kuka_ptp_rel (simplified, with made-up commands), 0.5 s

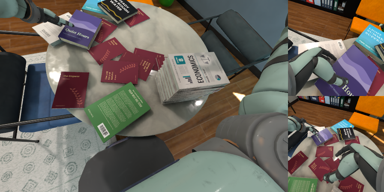R joints 112 83 -49 102 149 -110 111, 517 -193 1040, -33 55 -77, 90 -8 -44, 41, tips 13 3 104, 13 75 105, 5 37 63. L joints 99 46 -70 66 100 -56 109, 753 54 801, 3 -79 -61, -79 -40 47, 41, tips 12 -3 104, 13 -76 105, 5 -37 62. Torso joints 77. Base. Head -24 49. Camera 243 -41 1136, 28 -25 -92, -37 -92 14

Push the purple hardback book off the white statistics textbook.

R: GRIP(41.3)
L: PTP_REL {A1 -0.33, A2 1.74, A3 -1.69, A4 10.07, A5 -5.06, A6 0.79, A7 7.47}
L: SET_index({index_x -1.0, index_y 1.2, index_z -0.1})
